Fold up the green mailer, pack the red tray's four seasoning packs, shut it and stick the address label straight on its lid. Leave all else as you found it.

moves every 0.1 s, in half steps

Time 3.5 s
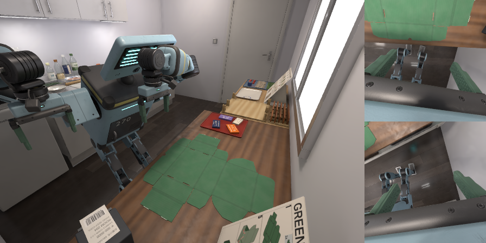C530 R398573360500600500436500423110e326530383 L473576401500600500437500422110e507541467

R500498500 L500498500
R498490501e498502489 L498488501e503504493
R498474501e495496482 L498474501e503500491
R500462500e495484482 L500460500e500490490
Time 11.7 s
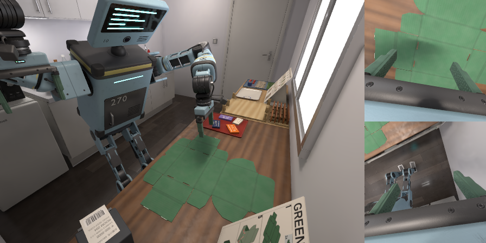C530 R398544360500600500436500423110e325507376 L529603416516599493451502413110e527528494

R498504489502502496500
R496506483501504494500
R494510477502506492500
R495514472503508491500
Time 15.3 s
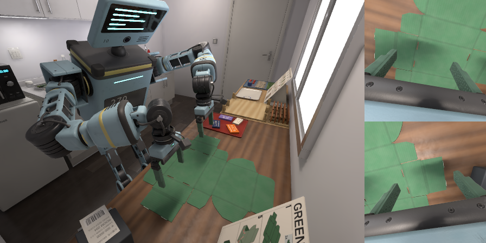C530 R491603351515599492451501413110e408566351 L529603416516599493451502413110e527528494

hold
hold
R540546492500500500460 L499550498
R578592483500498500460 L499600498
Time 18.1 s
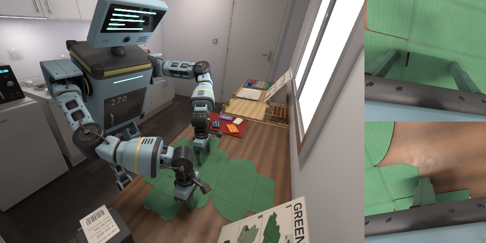C530 R507643347515598490450499413000e424581366 L528645414515598491452499412109e528551485

hold
R508496509
R508490509
R510480510
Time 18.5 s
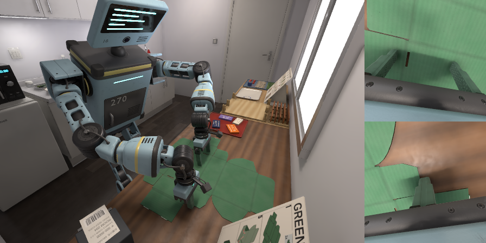C530 R507642347514598490450498414000e424581365 L528645414515598491452499412109e528551485

R511472512
R515464519
R520458525
R527456535503500498500
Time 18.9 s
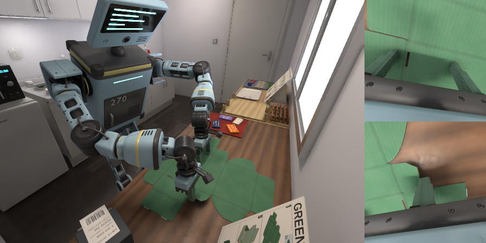C530 R509633350514598490450498414000e425578365 L528645414515598491452499412109e528551485

R529460543
R533468548
R534482549e525484519
R529494538e522488519
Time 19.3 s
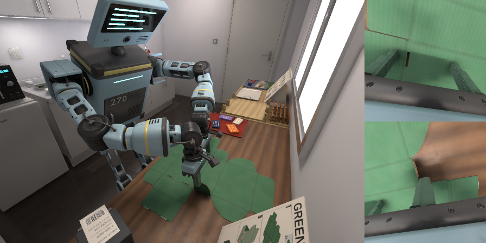C530 R515627360515598491450499413000e430575367 L528645414515598491452499412109e528551485

R524502532
R524512535
R528520541
R528530541
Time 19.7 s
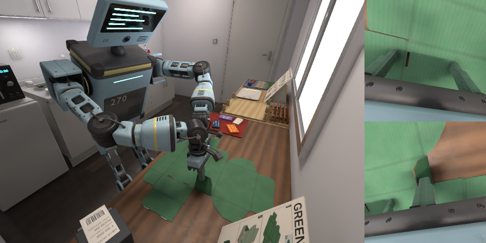C530 R520630368515598491450500413000e434575373 L528645414515598491452499412109e528551485

R526536538
R519540528
R514540520
R511538512
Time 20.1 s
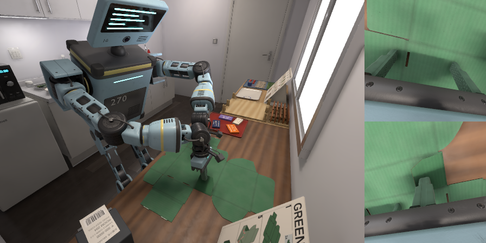C530 R523638375515598491450500414000e438578379 L528645414515598491452499412109e528551485

R507534507
R504520502
R499506498
R486486497
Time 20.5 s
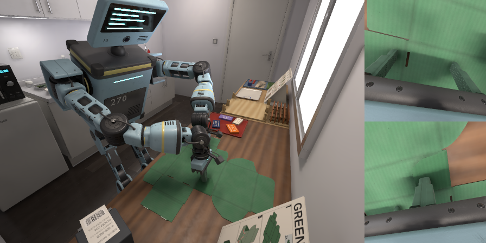C530 R523640376515598491450500414000e439580381 L528645414515598491452499412109e528551485

R468468500501494502500
R449468513501468502500e449498436
R434480528501442502500e436500432
R422488539499426503500
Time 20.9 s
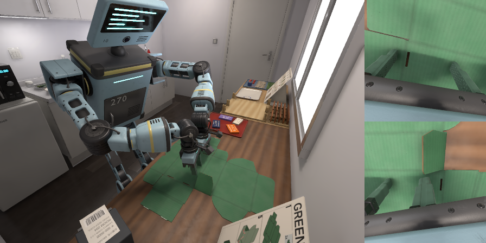C530 R510634380517598495478499402000e428580369 L528645414515598491452499412109e528551485

R410488549499414503500
R403492557501408504500
R403492560501406504500
R408494568501410504500e455494470
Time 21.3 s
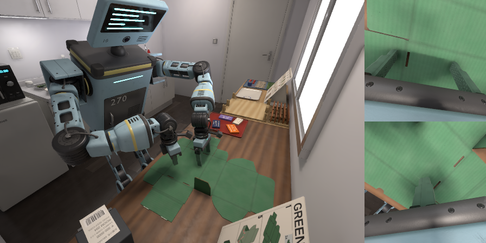C530 R489631393515599505545498411000e414581358 L528645414515598491452499412109e528551485

R414498580501418504500e471496483
R424502594502424503500e491502497
R432506602502426503500
R448524587501442502500
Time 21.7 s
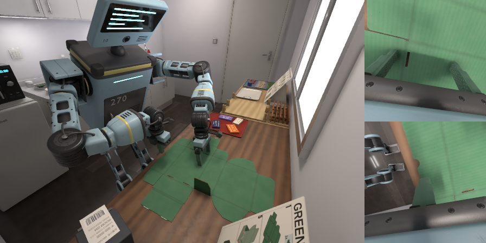C530 R472632414508599512586499449000e411581356 L528645414515598491452499412109e528551485

R472554551501468502500
R489566520501488502500
R499550506501496502500
R502528499
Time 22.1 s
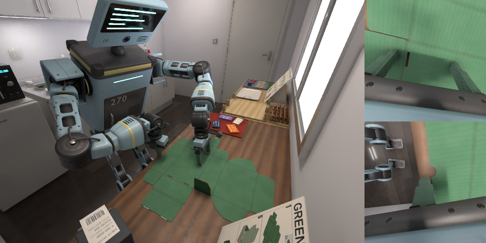C530 R469644419506599513591500458000e411587359 L528645414515598491452499412109e528551485

hold
hold
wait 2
R505502497
R507502495
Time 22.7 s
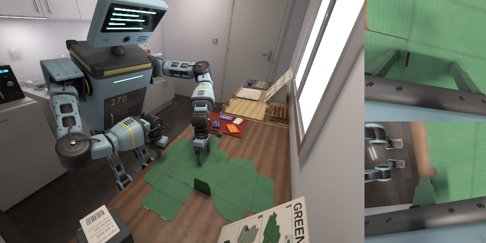C530 R470644419506599513591500458000e411588359 L528645414515598491452499412109e528551485

hold
R502502496
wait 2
R503506498
R503510498
hold
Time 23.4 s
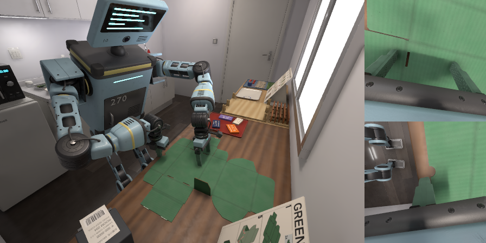C530 R470644418506599513591500458000e411588359 L528645414515598491452499412109e528551485

hold
R507506495
R510504493
R513502491
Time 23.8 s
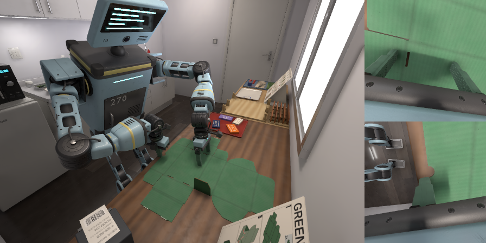C530 R470644418505599513591501458000e411588360 L528645414515598491452499412109e528551485

R512502492
R512494492
R512484492
R513474494
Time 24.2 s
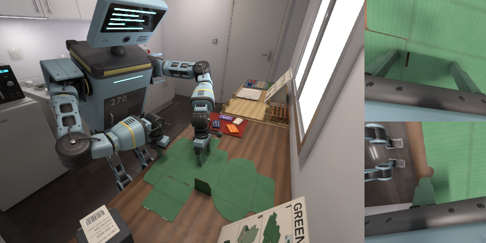C530 R471642418505599513591501458000e411587359 L529645414515598491452499412109e528551485

R514472493
R516472491
R516472491
R506482498
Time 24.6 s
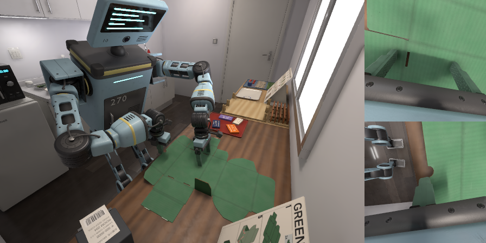C530 R472636417505599513591501458000e413584359 L529645414515598491452499412109e528551485

R491498501
R470520477
R454538451e438504470
R461540449
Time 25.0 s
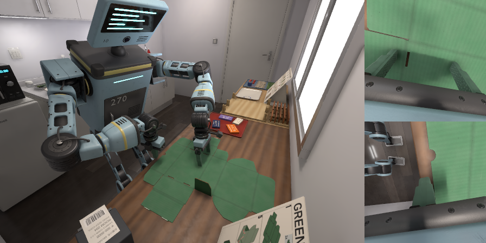C530 R464641411506599513590500457000e405585355 L529645414515598491452499412109e528551485

R478532461
R494518480
R500508493
hold
hold
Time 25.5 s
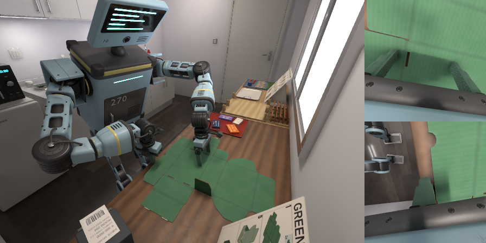C530 R463644407506599513591500458000e399585353 L529645414515598491452499412109e528551485

R509502489497500495500
R516502481495500489500
R518496483491500480500
R513488491487500470500
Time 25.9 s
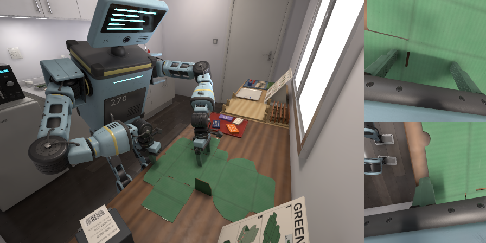C530 R464644405517598507590487458000e397585352 L529645414515598491452499412109e528551485

R515476490485502467500
R519468489488504472500
R529458485493504486500
R537454480501506502500
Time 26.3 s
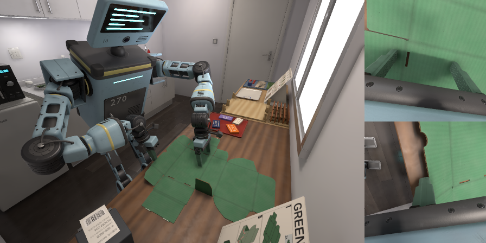C530 R467636403531595500586472457000e394584351 L529644414516598491453499412109e528551485

R548456474509506516500
R557462470513506525500
R568474465515506529500
R571490461516506528500
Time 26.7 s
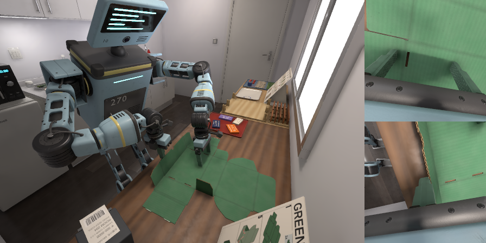C530 R478628397512599509587494451000e405578352 L529645414516598491453499412109e528551485

R563504464511504519500e551486521
R553512468e537492516
R545522474500500500500e525502515
R536526478
